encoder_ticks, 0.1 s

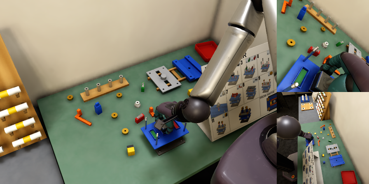R joints 36 75 41 132 27 -64 -47, 406 37 73, -1 0 -100, 99 -17 -1, 31, tips 15 20 124, 23 66 125, 6 66 125, -10 43 56, -22 42 51. Torso joints 824. Camera 64 433 807, 53 -43 -73, -63 -78 0
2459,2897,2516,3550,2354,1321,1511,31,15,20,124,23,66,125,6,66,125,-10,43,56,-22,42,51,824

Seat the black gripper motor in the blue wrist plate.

2461,2894,2515,3548,2356,1327,1508,15,17,40,120,22,57,123,6,59,123,-10,44,55,-22,42,51,824
